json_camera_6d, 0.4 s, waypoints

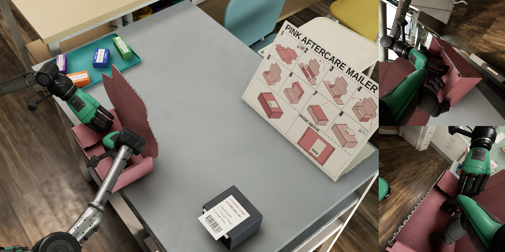R -221 103 1278, 1 63 78, -58 -63 52, 61, tips 15 9 125, 20 84 125, 4 85 125, -13 85 121, -27 88 110. L -278 -10 1319, 41 31 86, -56 -66 50, 39, tips 15 -20 124, 21 -75 125, 4 -73 125, -12 -71 122, -28 -73 109. Base. Camera 1895, 0 -63 -78
{"right": {"position": [-0.221, 0.103, 1.278], "rotation": [-0.812, 0.461, -0.358, -0.584, -0.626, 0.517], "gripper": 0.061, "thumb": [0.015, 0.009, 0.125], "index": [0.020, 0.084, 0.125], "middle": [0.004, 0.085, 0.125], "ring": [-0.013, 0.085, 0.121], "little": [-0.027, 0.088, 0.110]}, "left": {"position": [-0.278, -0.010, 1.319], "rotation": [-0.719, 0.689, 0.093, -0.564, -0.656, 0.501], "gripper": 0.039, "thumb": [0.015, -0.020, 0.124], "index": [0.021, -0.075, 0.125], "middle": [0.004, -0.073, 0.125], "ring": [-0.012, -0.071, 0.122], "little": [-0.028, -0.073, 0.109]}, "base": [0.000, 0.000, 0.000]}

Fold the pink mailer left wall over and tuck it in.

{"right": {"position": [-0.220, 0.114, 1.288], "rotation": [-0.811, 0.455, -0.368, -0.584, -0.604, 0.542], "gripper": 0.064, "thumb": [0.015, 0.009, 0.125], "index": [0.022, 0.087, 0.126], "middle": [0.002, 0.089, 0.126], "ring": [-0.012, 0.085, 0.121], "little": [-0.027, 0.088, 0.110]}, "left": {"position": [-0.276, -0.007, 1.329], "rotation": [-0.764, 0.645, -0.028, -0.599, -0.691, 0.404], "gripper": 0.033, "thumb": [0.015, -0.024, 0.124], "index": [0.021, -0.072, 0.125], "middle": [0.004, -0.072, 0.125], "ring": [-0.012, -0.069, 0.122], "little": [-0.028, -0.071, 0.109]}, "base": [-0.001, 0.000, 0.000]}
